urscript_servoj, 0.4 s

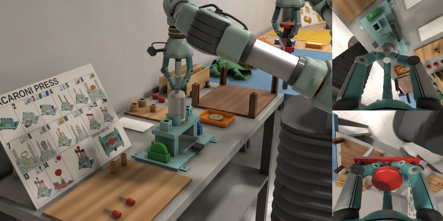R joints 133 62 -81 123 -107 152 114, 275 -298 337, 0 1 -100, 24 97 0, 20, tips 0 -19 146, 16 8 145, -16 8 145. L joints 113 13 -99 74 148 -112 -90, 547 43 221, 1 1 -100, 99 -12 1, 12, tips 0 13 146, 13 -9 146, -12 -8 146. Torso joints 277. Base. Camera 102 1189 620, 36 -86 -37, -92 -39 0
servoj([2.3187, 1.0783, -1.4071, 2.1543, -1.8716, 2.6558, 1.9959]) # right
rq_move(219) # right
set_thumb([0.000, -0.019, 0.146]) # right
set_index([0.016, 0.008, 0.145]) # right
set_middle([-0.016, 0.008, 0.145]) # right
servoj([1.9690, 0.2277, -1.7358, 1.2985, 2.5880, -1.9626, -1.5786]) # left
rq_move(233) # left
set_thumb([0.000, 0.013, 0.146]) # left
set_index([0.013, -0.009, 0.146]) # left
set_middle([-0.012, -0.008, 0.146]) # left
set_torso([0.277])
set_base([0.000, 0.000, 0.0000])

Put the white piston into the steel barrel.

servoj([2.3255, 1.0744, -1.4088, 2.1487, -1.8724, 2.6619, 1.9909]) # right
rq_move(193) # right
set_thumb([0.002, 0.019, 0.118]) # right
set_index([-0.023, -0.019, 0.104]) # right
set_middle([0.020, -0.017, 0.110]) # right
servoj([1.9369, 0.2305, -1.7355, 1.3275, 2.5406, -1.9334, -1.5699]) # left
rq_move(254) # left
set_thumb([0.000, 0.002, 0.141]) # left
set_index([-0.001, 0.001, 0.138]) # left
set_middle([0.001, -0.002, 0.139]) # left
set_base([0.000, 0.000, 0.0002])
